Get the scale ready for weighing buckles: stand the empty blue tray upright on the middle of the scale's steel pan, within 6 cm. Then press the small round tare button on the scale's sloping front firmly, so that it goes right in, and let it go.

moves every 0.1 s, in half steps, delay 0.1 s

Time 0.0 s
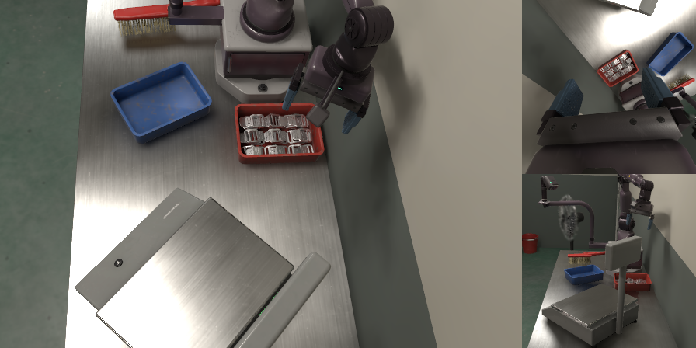C563 R544666361487599492405489528094e525615436

hold
R498508497499500498500
R494520490498500497500
R485544479495502491500
R476570468491504485500
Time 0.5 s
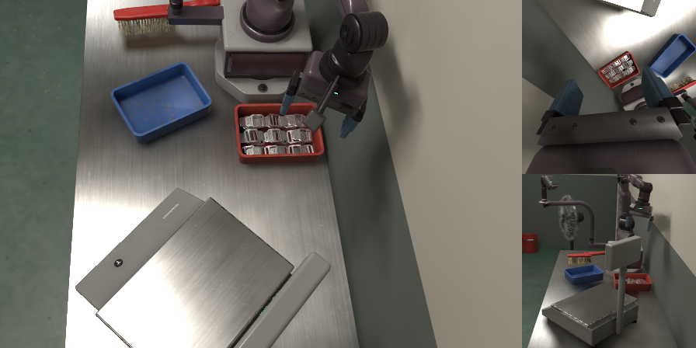C563 R543669360489599491404492528094e525615435

R466586462487508482500
R460592466485510483492
R454592470483512484500
R448590476482514485494
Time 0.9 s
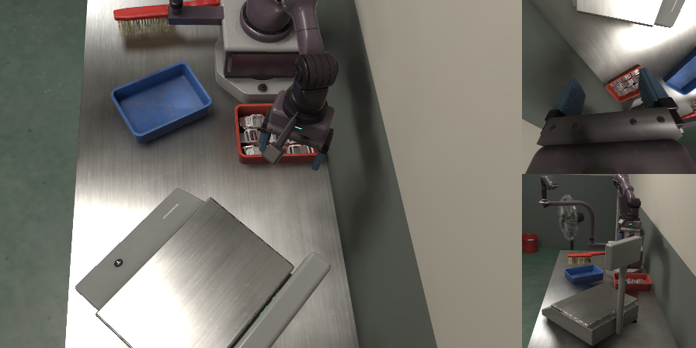C563 R536686353499599483406505534086e519617431

R440588482481518488500
R435584490479520492494
R430580500478522495500
R425578508478524499494
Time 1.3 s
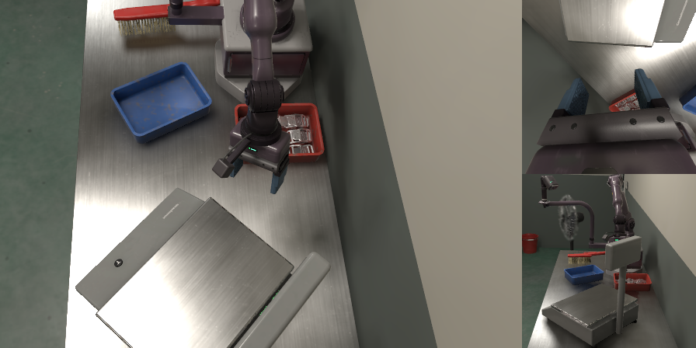C563 R524706349505595469412519544074e512620427

R422572517480524503500
R420566525481524507494
R420560534483526510500
R424554541486524511500
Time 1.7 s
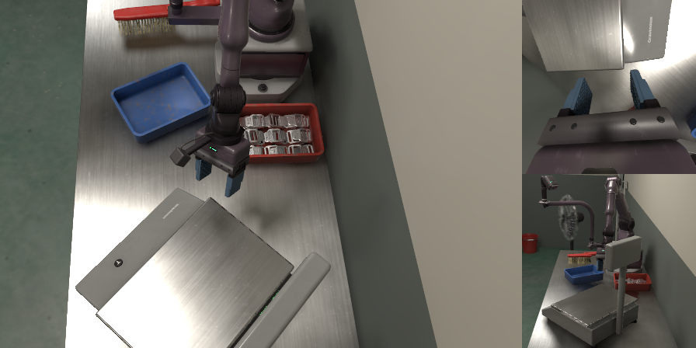C563 R504724353495588453422525557062e510623424

R424548548488524514494e545514459
R420542558490524518500e541520456
R419538568492524521494e534526456
R422534576494524525500e524530455
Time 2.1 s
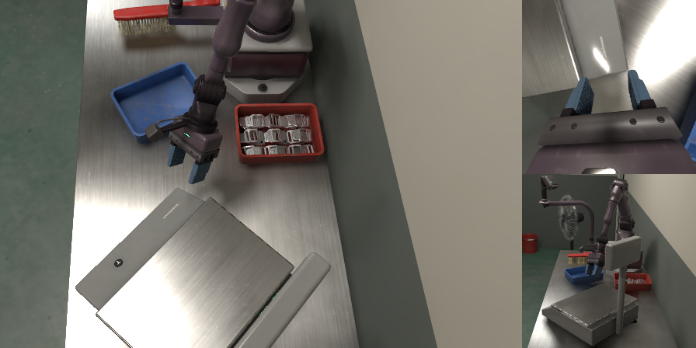C563 R487734365476582448431523568050e519626416

R426528582496524528500
R431520591499522529500
R438514591503520528500
R450510587505518527500
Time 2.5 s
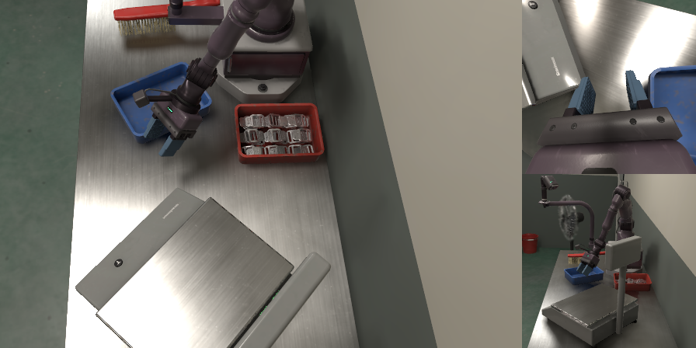C563 R472740384452574453440511579050e523633406

R462506572505514523497e497534472
R477502547504510514497
R488500523502506508500
hold
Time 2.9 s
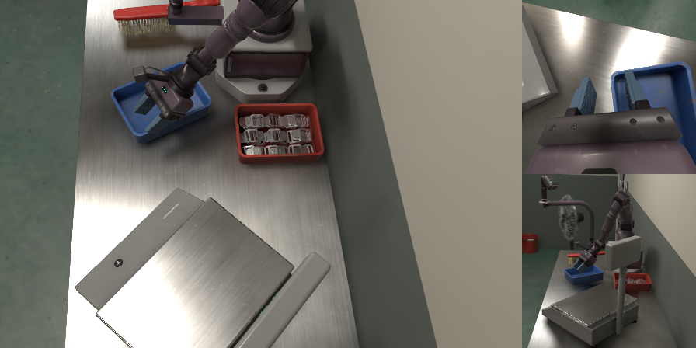C563 R465741397438567460446501584047e523640400

hold
hold
R500500500
R500500500
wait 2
R503522501
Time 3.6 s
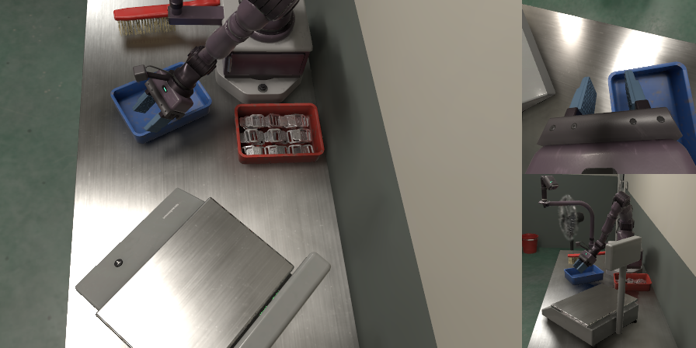C563 R464741398437567460447500585047e523641400

R503544501500500500492
R503548501
R504542500500500500484
R504534500
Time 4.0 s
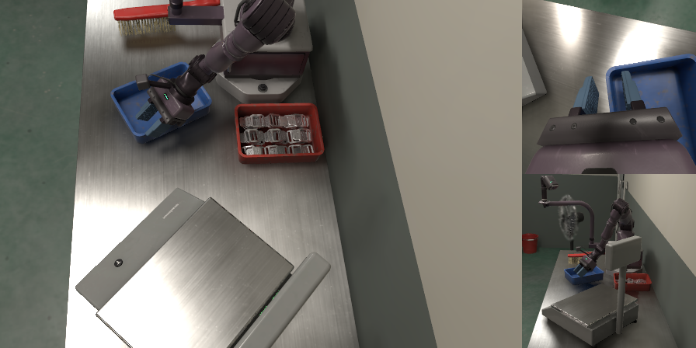C563 R465749398437567460447500585031e522649394

R503526501
R500514500
hold
hold
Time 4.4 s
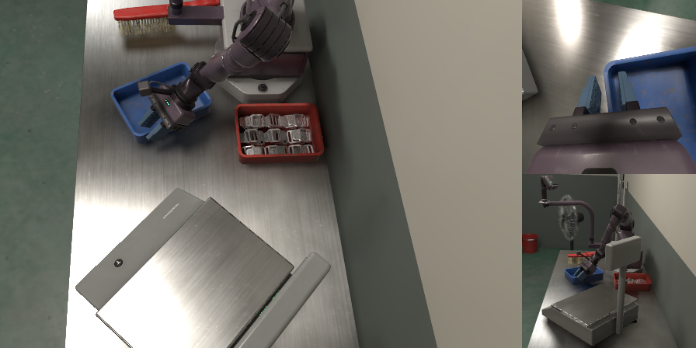C563 R465754398437567460447500585030e521655391

R501500502499500498470
hold
hold
hold
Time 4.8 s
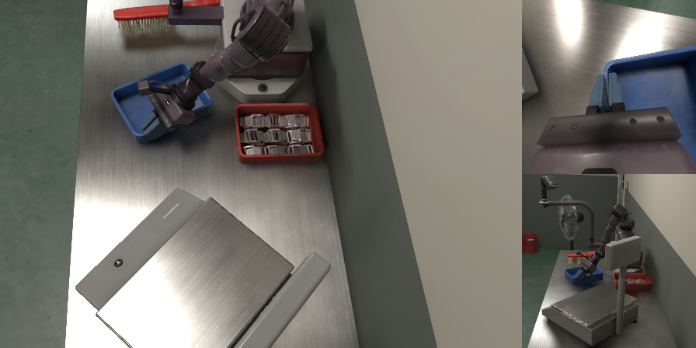C563 R465754398437567460447501585006e521655391

R500496500
R500474500e502468515
R499452498e508444528
R499444498e512436535
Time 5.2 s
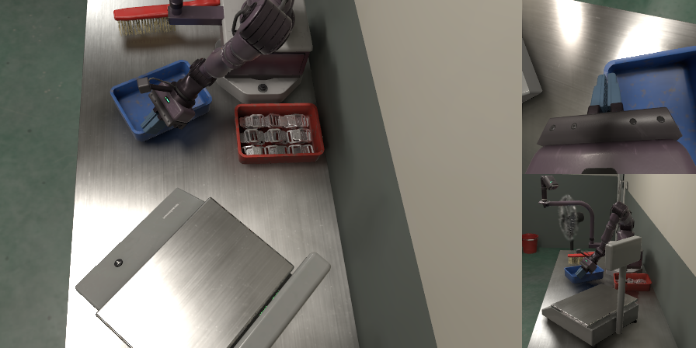C563 R465750398437567460447501585003e521653392

R500448500e513442537
R501468502e509466523
R500490500e504490507
hold
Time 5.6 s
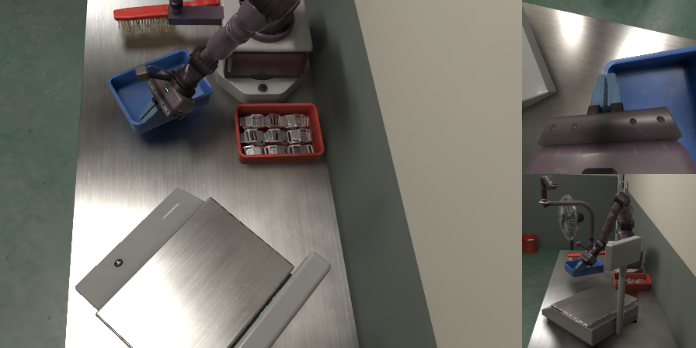C563 R466741398437567460447501585003e523641399

hold
R503488489503494501500
R505472474503486501500
R509460445500476500500
R511454421500468500500
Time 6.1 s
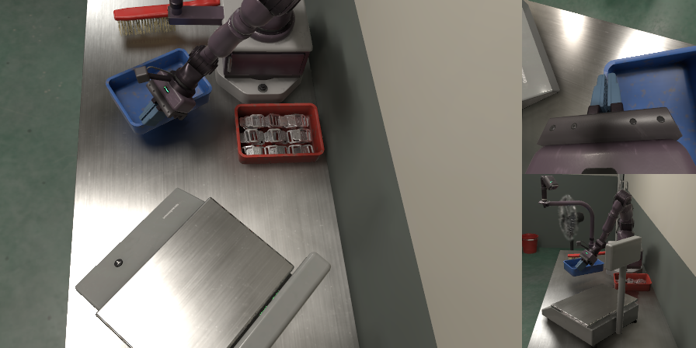C563 R466738395439567457442500582003e525638402

R513458406500462500500
R515462402500462500500e494472532
R521466400500464500500e489480525
R526470400500464500500
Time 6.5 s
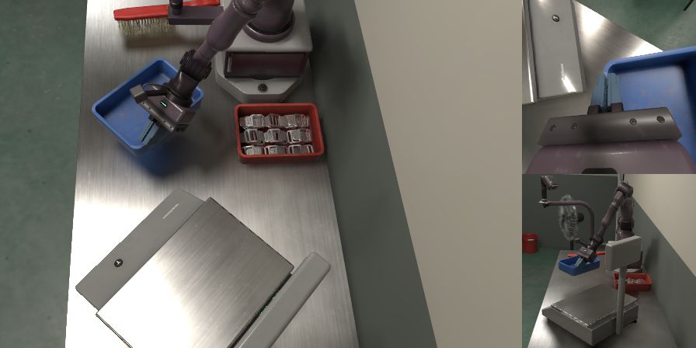C563 R469729376453567443423500564003e526630409

R530474402500462500500
R535476404500462500500
R540480408500464500500
R544482410500464500500
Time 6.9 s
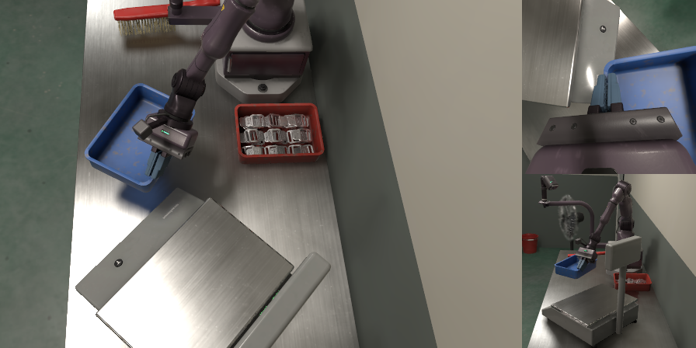C563 R475724354471567432408500539003e523628412

R548484413499462498500
R551484415499462498500
R556486419500464500500
R560488421500464500500
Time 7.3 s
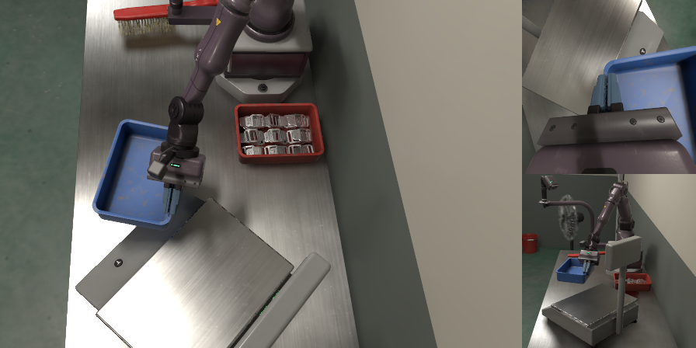C563 R486720334491567426401500512003e518630410

R562490425500462500500
R565492430500462500500
R570496434500462500500
R572498438500462500500
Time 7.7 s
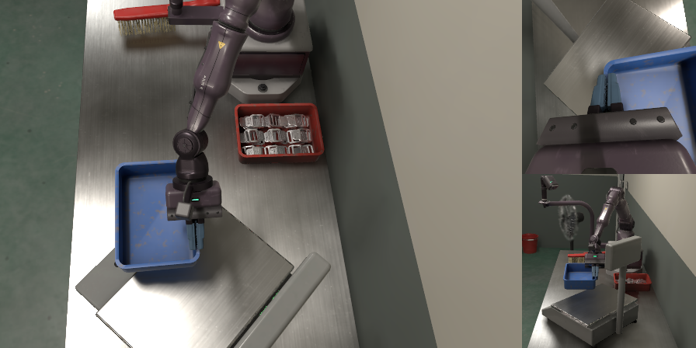C563 R499717317512567427401500484003e515636405

R571502440500464500500
R572508445498464501500
R569520456498464501500
R560530468500466500500
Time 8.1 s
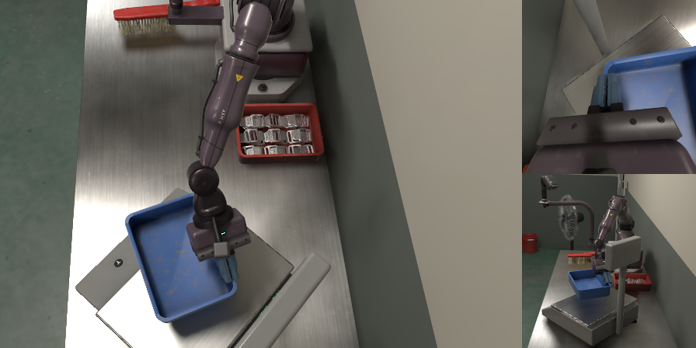C563 R515718304532567433410500457003e519645397

R539536483500478500500
R516536495
R503528501500498500500
R498518501
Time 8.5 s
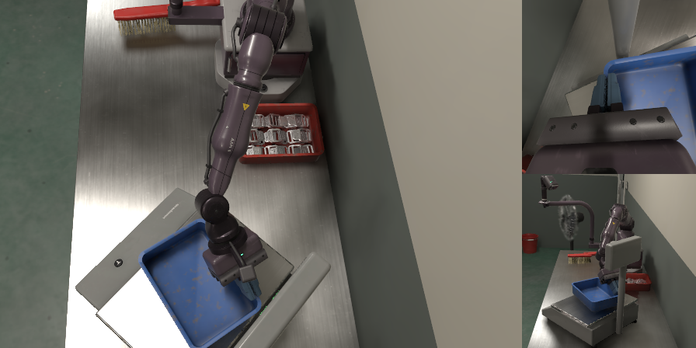C563 R524724299543567439418501442003e520655392

hold
hold
hold
R500502500500500500531
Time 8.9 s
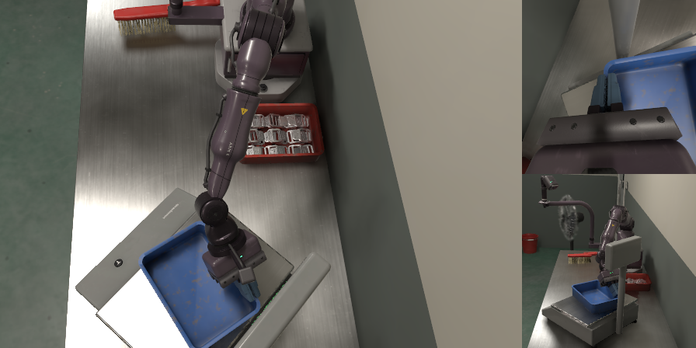C563 R524728299543567439418500442003e519656391

hold
hold
hold
hold
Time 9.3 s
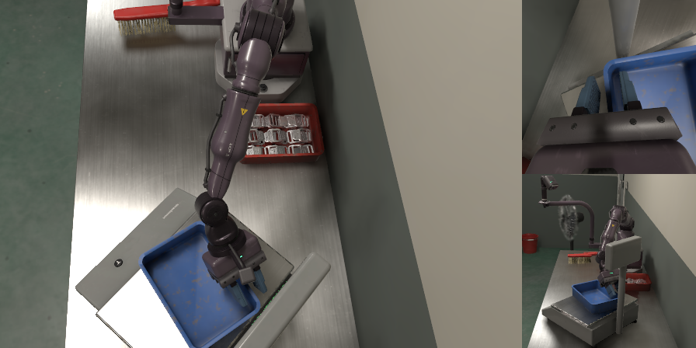C563 R524728300543567439418500442034e519656391

hold
R498488504
R494468509
R484448517
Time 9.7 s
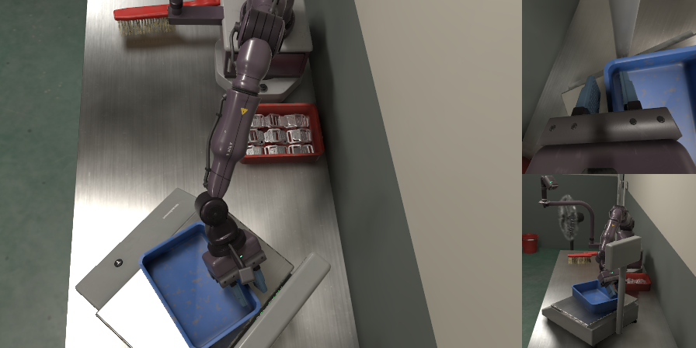C563 R524727300543567439418500442034e519655391

R469436526500504500500
R446442535497506499500
R423462542496508498500
R408482544498510497494
